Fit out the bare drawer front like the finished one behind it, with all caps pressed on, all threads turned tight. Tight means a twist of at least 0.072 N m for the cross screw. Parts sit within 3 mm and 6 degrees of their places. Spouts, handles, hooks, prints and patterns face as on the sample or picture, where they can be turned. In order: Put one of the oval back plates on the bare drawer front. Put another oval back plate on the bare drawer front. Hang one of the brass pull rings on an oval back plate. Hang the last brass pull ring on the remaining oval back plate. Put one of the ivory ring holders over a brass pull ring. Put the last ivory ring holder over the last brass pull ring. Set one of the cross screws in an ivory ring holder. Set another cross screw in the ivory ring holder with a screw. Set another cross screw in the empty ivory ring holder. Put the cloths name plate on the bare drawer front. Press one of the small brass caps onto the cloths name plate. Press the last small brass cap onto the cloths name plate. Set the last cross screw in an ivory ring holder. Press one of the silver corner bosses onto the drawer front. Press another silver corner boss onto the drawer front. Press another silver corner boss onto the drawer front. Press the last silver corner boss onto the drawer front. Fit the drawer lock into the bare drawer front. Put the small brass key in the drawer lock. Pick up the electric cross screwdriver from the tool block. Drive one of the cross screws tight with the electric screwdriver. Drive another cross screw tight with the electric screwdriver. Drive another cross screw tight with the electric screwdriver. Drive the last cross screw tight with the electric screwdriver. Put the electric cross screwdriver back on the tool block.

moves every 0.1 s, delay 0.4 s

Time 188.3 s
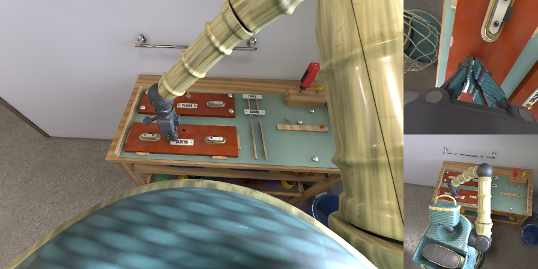C555 R467656356501600499506501600006e548512340

R500506500e501506503
R500505500
R500506500
R500506500
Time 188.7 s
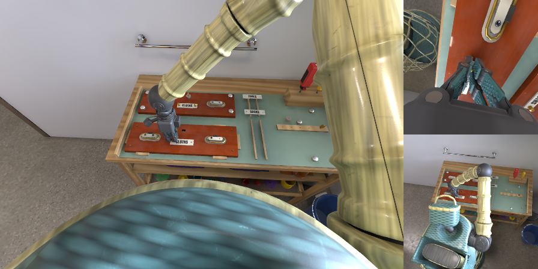C555 R467658356501600499506501600006e547513340

R500506500
R500507501
R500509501
R500512501
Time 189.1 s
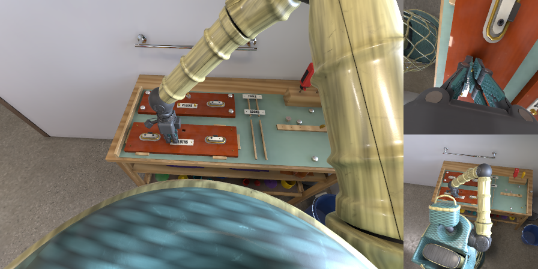C555 R467660356501600499506501600006e547515341

R500514501
R500501501
hold
hold
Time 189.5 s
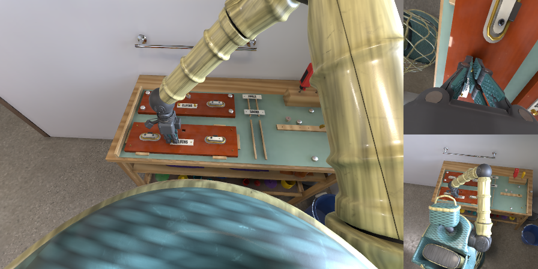C555 R467661357501600499506501600006e546515342

hold
hold
hold
R500501500500500500514
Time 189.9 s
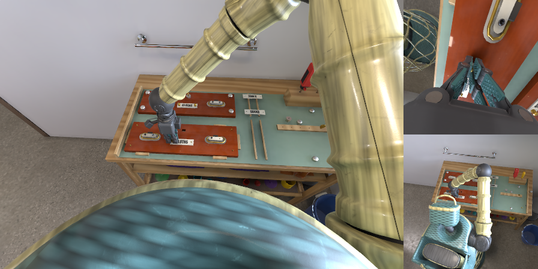C555 R467660356501600499506501600006e547515341

hold
R500500500
hold
hold
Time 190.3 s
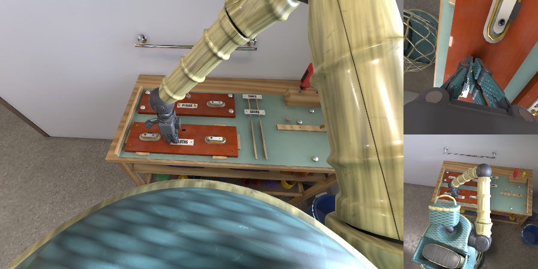C555 R467661356501600499506501600006e547515341

hold
R500492500
R501483500500500500526
R507476499
R517474498e524483492
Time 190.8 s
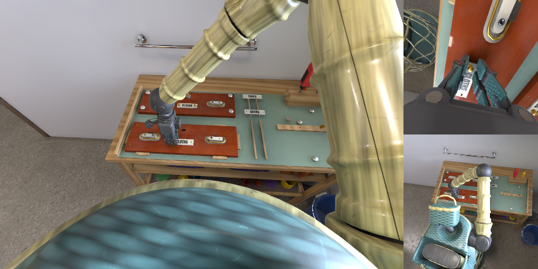C555 R467661356501600499506501600020e546515341

R533481497e534485492
R547492497e540487492
R556498496e543489491
R561499495e546489488
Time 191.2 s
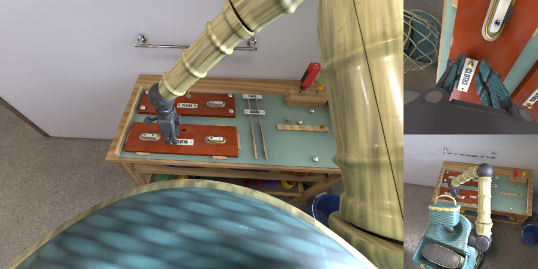C555 R468654356501600499506501600044e550510339

R562500495e547490486
R563500495e548491484
R563500495e548493483
R562500495e548495481
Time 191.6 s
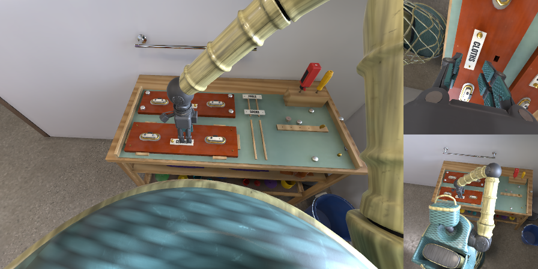C555 R487650355500600499506501600046e566504335

R562500495e549496478
R562500495e549497476
R562500495e548498474
R562500495e547500471
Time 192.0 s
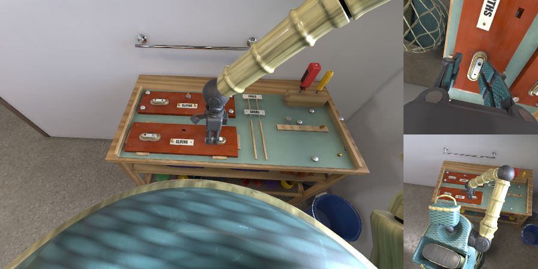C555 R514650352500600499506501600046e587500328

R562500495e547500468
R562499496e546502466
R562500496e545504465
R562500496e543506463
